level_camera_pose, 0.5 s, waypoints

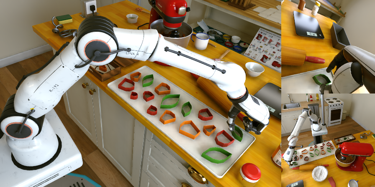R 430 688 594, -1 100 -1, 100 1 -2, 24, tips 21 35 177, 21 99 178, 9 61 105, -14 57 94, -30 55 85. Base. Camera 1649, 4 67 74, 100 -6 0
R607672399499600499600501498024t500500500i500500500m500500500r500500500l500500500 B500500500

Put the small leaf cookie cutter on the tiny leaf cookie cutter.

R607676399499600500600501498023i501499500r500501499l501500499
